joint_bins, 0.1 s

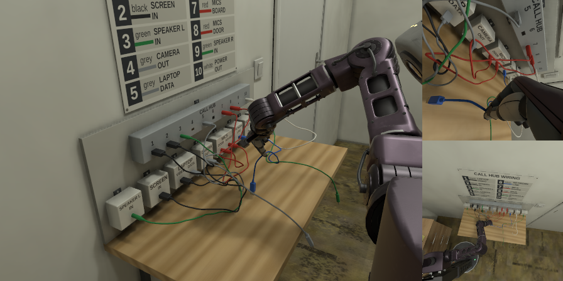R joints 1 122 -24 112 -113 67 -107, 338 -542 1000, -33 -27 -91, 64 -77 -1, 0, tips 13 38 105, 14 44 106, 5 37 54, -8 36 47, -18 35 43. Torso joints 626. Base. Camera 218 325 1422, 29 -87 -40, -96 -29 -5

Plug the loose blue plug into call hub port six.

128 128 128 128 128 128 128 1 128 128 128 128 128 128 128 128 128 128 128 128 128 128 128 128 128 128 128
